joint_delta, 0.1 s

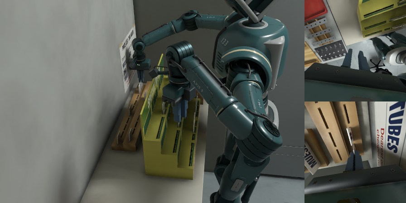R joints 83 34 -105 62 94 -70 113, 574 -271 69, 0 0 -100, 100 9 0, 2. L joints 94 102 -58 135 117 -115 -167, 222 382 350, 0 0 -100, -43 -90 0, 20. Torso joints 490. Base. Camera 68 1135 922, 25 -79 -56, -96 -27 -6

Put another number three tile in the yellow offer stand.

R503501501503501496501498 B500500500
